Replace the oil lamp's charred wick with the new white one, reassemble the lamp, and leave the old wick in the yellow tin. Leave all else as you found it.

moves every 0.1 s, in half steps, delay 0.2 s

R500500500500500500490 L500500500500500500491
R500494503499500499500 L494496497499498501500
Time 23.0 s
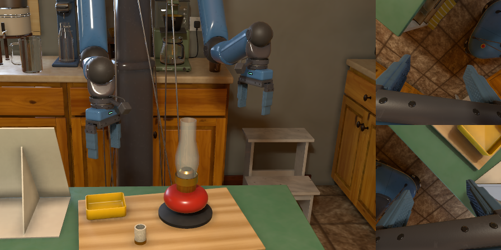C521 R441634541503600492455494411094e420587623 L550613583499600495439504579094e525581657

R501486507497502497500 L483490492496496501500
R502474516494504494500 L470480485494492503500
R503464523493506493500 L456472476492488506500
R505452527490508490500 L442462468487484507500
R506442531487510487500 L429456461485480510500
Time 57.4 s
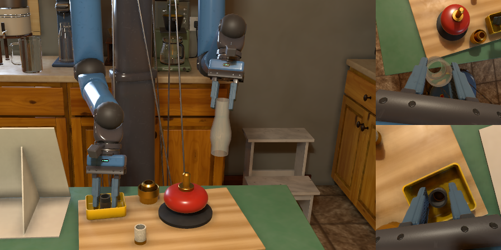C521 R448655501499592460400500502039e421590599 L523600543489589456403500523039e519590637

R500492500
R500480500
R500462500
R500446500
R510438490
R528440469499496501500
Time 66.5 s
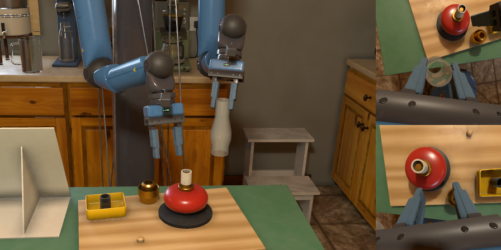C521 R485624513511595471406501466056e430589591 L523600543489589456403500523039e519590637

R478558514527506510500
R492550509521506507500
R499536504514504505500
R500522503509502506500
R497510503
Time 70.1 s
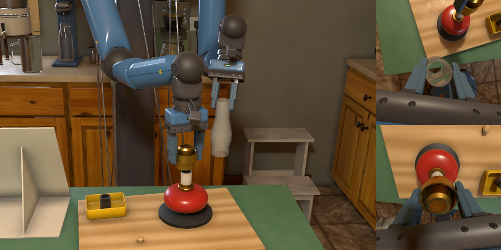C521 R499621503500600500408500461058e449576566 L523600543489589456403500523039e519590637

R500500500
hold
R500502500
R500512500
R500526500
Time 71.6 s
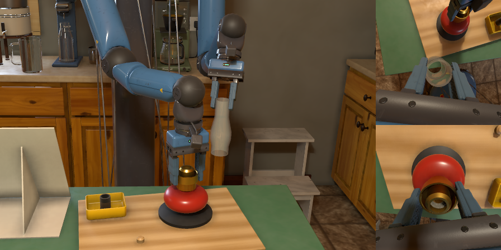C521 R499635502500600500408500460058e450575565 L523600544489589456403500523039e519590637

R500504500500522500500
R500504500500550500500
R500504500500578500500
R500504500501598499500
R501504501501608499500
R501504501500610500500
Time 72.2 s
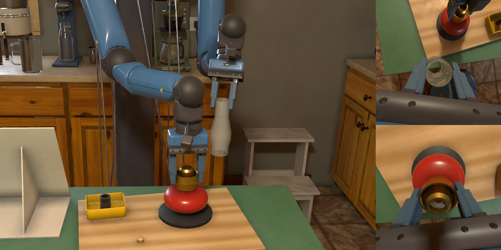C521 R499635502500600500400500493058e450576565 L523600544489589456403500523039e519590637

R501504501500608500500
R503504500501608499500
R503504500501610499500
R503504500499610499500
R503504500500610500500
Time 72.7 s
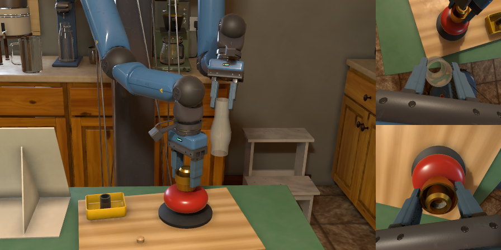C521 R499635503500600500442500581058e450576565 L522600543489589456403500523039e519590637

R501504499500610500500
R501504499499610499500
R501504499499610499500
R503504497500610500500
R503504497500610500500
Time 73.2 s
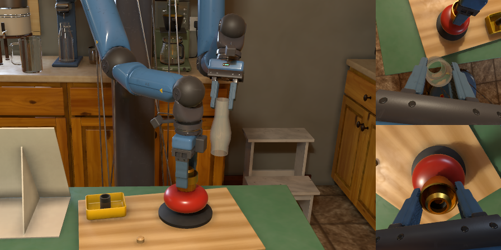C521 R499635503500600500540500592058e450576565 L523600544489589456403500523039e519590637

R503504497499610499500
R503504497499610499500
R501504499500610500500
R501504499500610500500
R500504497500610500500
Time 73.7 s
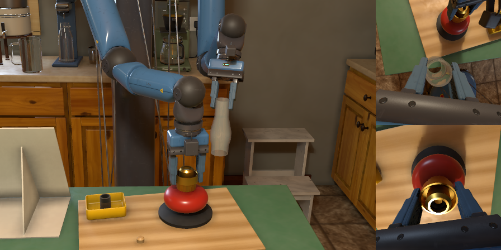C521 R499635503500600500599500513058e450576565 L523600544489589456403500523039e519590637

R500504497500610500500
R500504497500610500500
R500504497500610500500
R500504497500610500500
R500504497500610500500
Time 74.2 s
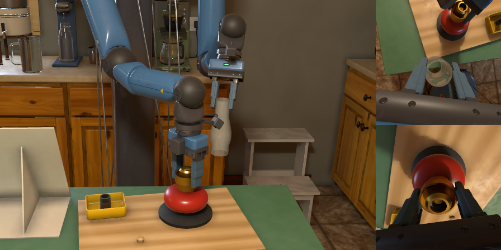C521 R500635503500600500562500422058e450575565 L523600544489589456403500523039e519590637

R499504499500610500500
R500504500500606500500
R500504500500588500500
R500504500500562500515
R500504500500534500512
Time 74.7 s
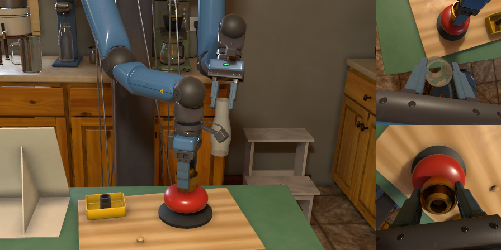C521 R500636503500600500466500406058e450575565 L523600544489589456403500523039e519590637

hold
hold
hold
hold
R500498500500498500500
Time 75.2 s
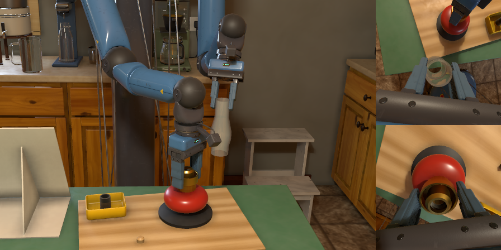C521 R500636503500600500441500420070e450575565 L523600543489589456403500523039e519590637

R499498501500478500500
R499498501499454499500
R500500500499424499500
R500500500500402500500
R500500500500394500500
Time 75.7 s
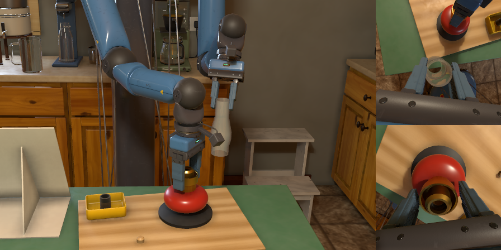C521 R500636503500600500455500411070e450576565 L523600543489589456403500523039e519590637

R500500500500394500500
R500500500500392500500
R499498501499392501500
R499498501499392501500
R500500500500392500500
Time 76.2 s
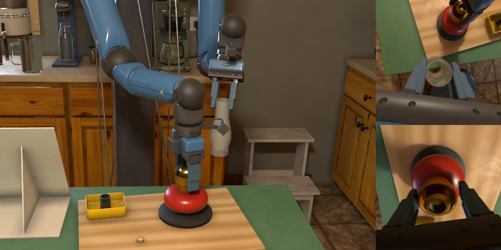C521 R500636502500600500549500413070e450575565 L523600543489589456403500523039e519590637

R500500500500392500500
R500500500500392500500
R500500500500392500500
R500500500500392500500
R499498501499392501500
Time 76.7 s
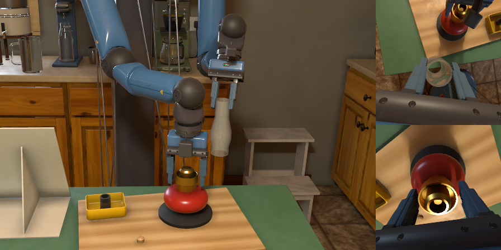C521 R500636502500600500600500497070e450576565 L523600543489589456403500523039e519590637

R499498501499394501500
R500500500500392500500
R500500500500392500500
R500500500500392500500
R499500501500392500500
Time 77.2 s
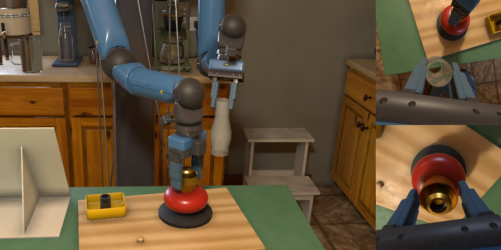C521 R500636502500600499554500584070e450576566 L523600543489589456403500523039e519590637

R500498500499392501500
R500498500499396501500
R501500501500416500500
R499500501500440500500
R500500500500468500500
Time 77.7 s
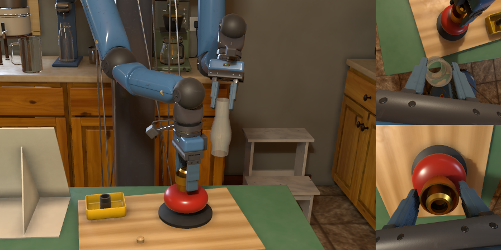C521 R500636502500600500457501590070e450576565 L523600543489589456403500523039e519590637

R500500500500490500500
hold
R499498501500500500478
hold
hold
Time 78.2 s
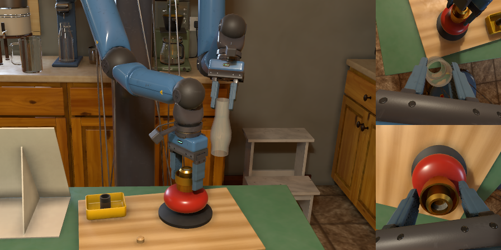C521 R500636502501600500433500575070e450576565 L523600543489589456403500523039e519590637

R500500500
hold
hold
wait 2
R501500499500522500500
R501500499500548500500
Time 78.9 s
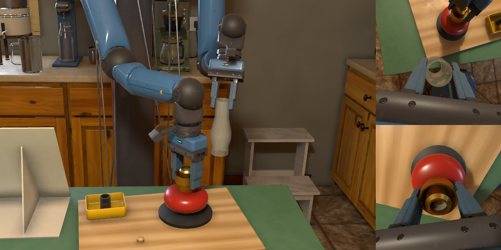C521 R499636503500600500433500575058e450576565 L523600543489589456403500523039e519590637

R501500499500574500500
R501500499500592500500
R501500499500600500500
R501500499500604500500
R501500499500604500500
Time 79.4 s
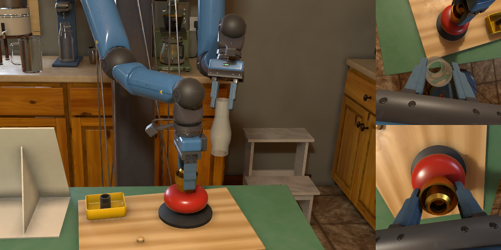C521 R499636503500600500488500599058e450576565 L523600543489589456403500523039e519590637

R501500499500604500500
R501500499500604500500
R501500499500604500500
R501500499500604500500
R501500499500604500500
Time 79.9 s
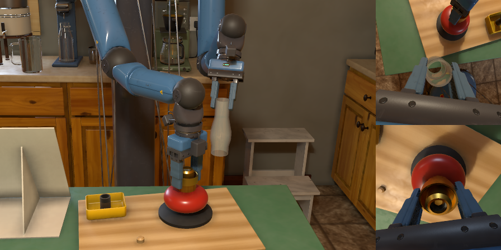C521 R499636503500600500576500566058e450576565 L523600543489589456403500523039e519590637

R501500499500604500500
R501500499500604500500
R501500499500604500500
R501500499500604500500
R501500499500604500500
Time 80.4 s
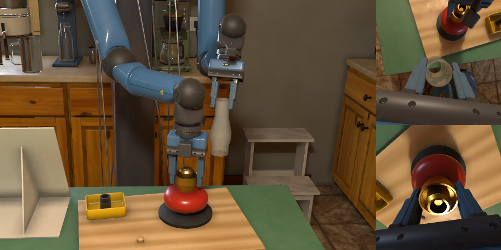C521 R499636503500600500597500474058e450576565 L523600543489589456403500523039e519590637

R501500499500606500500
R501500499500604500500
R501500499500600500500
R501500499500584500500
R501500499499562499500
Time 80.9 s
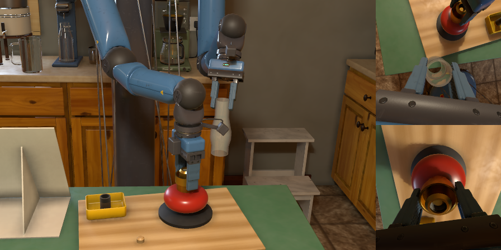C521 R499637503500600500533500406058e450575565 L523600543489589456403500523039e519590637

R500500500500534500500
R500500500500514500500
hold
hold
R499500499500518500500
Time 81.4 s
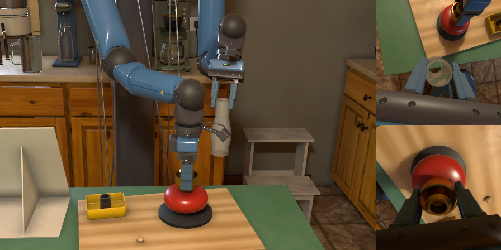C521 R500637503500600500497500400058e450575565 L523600543489589456403500523039e519590637

R499500499500534500500
R500500500500540500500
R500500500500538500500
R500500500500524500500
hold
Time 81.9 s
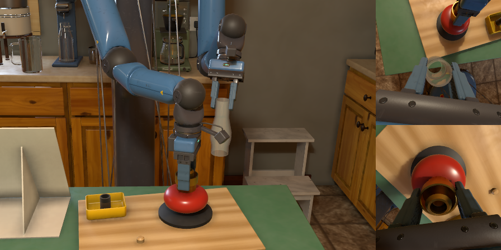C521 R500637503500600500476500403058e450575565 L523600543489589456403500523039e519590637

hold
R500500500500504500514
R500500500500504500512
hold
hold
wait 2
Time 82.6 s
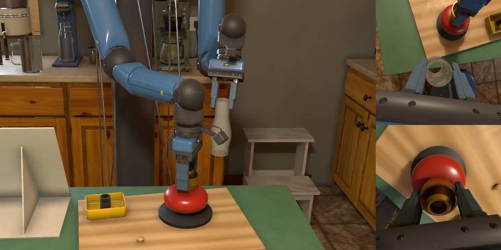C521 R500637502500600500470500405064e450575565 L523600543489589456403500523039e519590637

R499496501
R499484501
R499466501 L499498499
R499444501500502500500 L494494492500502500500
R492430503499504499500 L487488479
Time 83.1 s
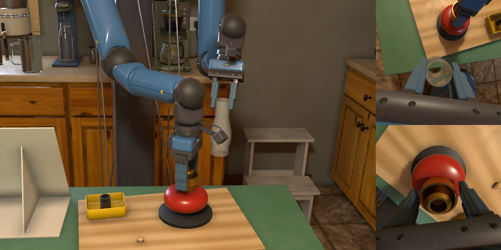C521 R499635503500600500469500405070e450576565 L523600543489589456403500523039e519590637

R466438506494512494500 L480478463500504500500
R439458513490522490500 L471472452500506500500
R424476518487528487500 L461464440500508500500
R418488518487532485500 L455460428500510500500
R415492518487532485500 L454464424500510500500
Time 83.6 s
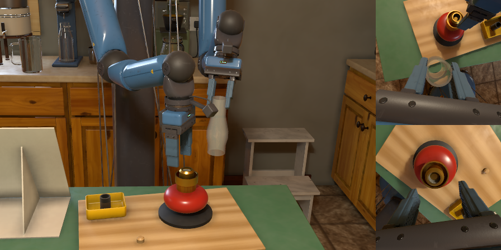C521 R493620504504600495460497408070e444580570 L519596536488589457404500526039e519588628

R418492518490530485500 L454472421500510500500
R422492519490530485500 L452482420499510499500
R427492518490528485500 L455492423497510500500
R435494515491524486500 L460500433499508501500
R446494512493520487500 L467504445499508501500
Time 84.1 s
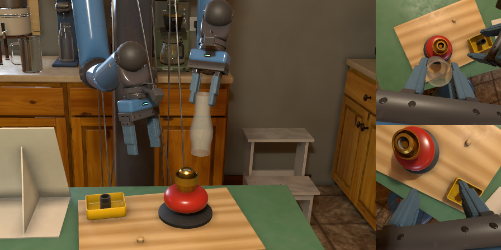C521 R471617508516597481435496424070e428588587 L506588514484590458406500535039e516579606

R463496509496514490500 L478510462
R477498506497508494500 L488514480
R492498503 L497510494
R499498501500502500500 L501504499
L501500501500502500500
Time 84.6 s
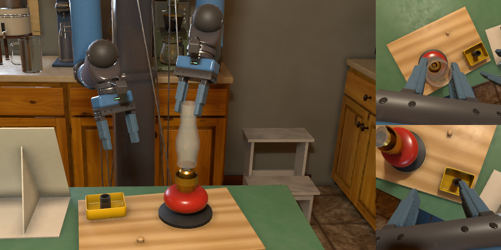C521 R458616511523593473423500436070e421590598 L499590501482589459408500540039e514574597

hold
L500498500
L500500500
L500504500
L501508501
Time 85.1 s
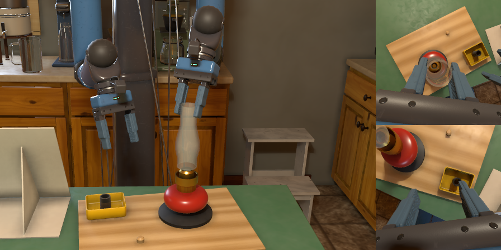C521 R458616511523593472422500437070e421590598 L499591501481589459409500541039e514574597

L501510501
L501510501
L500510500
L499510501
L499510501
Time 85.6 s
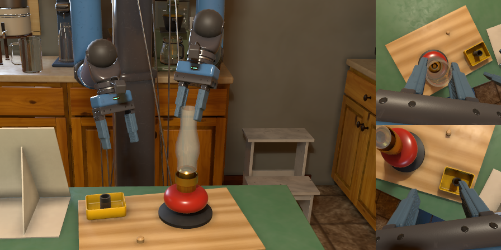C521 R458616511523593472422500437070e421590598 L499593501481589459409500541039e514574598

L500510500
L500510500
L501512501
L501510501
L500510500
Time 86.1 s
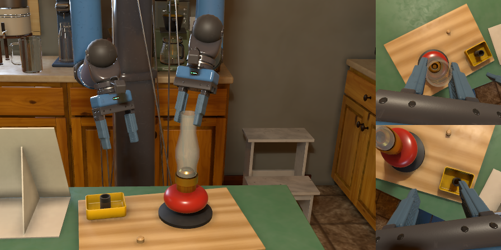C521 R458616511523593472422500437070e421590598 L499596501481589459409500541039e514575599

L499510501
L499510501
L500508500
L500506500
hold
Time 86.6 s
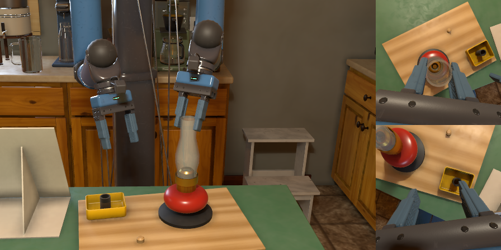C521 R458616511523593472422500437070e421590598 L499600501481589459409500541039e514576600

hold
L499502501500500500520
hold
hold
hold
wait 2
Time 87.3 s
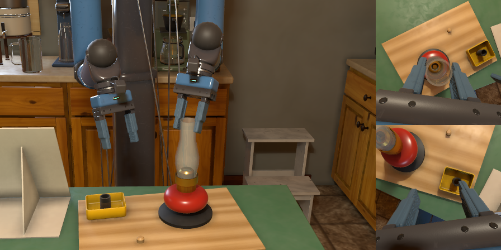C521 R458616511523593472422500437070e421590598 L499601501482589459409500541050e514576600

L501496501
L504484507
L506470514
L510454524
L512444537500500500516
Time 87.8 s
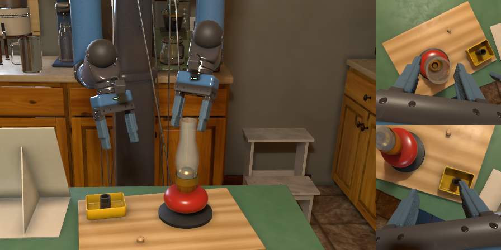C521 R458616511523593472422500437070e421590598 L499598502481589459409500541059e514576600

L506452562499500499500
L498472585497502497500
L493490599497504497500
L488500601497504497500
L487506591
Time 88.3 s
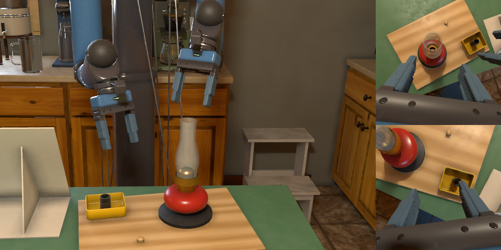C521 R458616511523593472422500437070e421590598 L500588518482589457409502542075e514580607

L490506576499502499500
L494506555499502499500
L495504534
L497502517
hold
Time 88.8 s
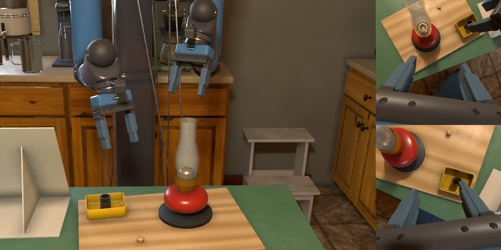C521 R458616511523593472422500437070e421590598 L498589538483588455410504543075e514587626

hold
hold
hold
hold
hold
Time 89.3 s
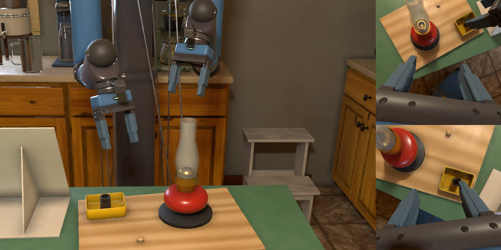C521 R458616511523593472422500437070e421590598 L497589540483588456410504544075e514588627

hold
hold
hold
hold
hold
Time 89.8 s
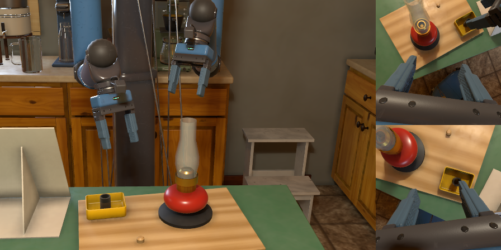C521 R458616511523593472422500437070e421590598 L497589540482588456410504544075e514588627

done
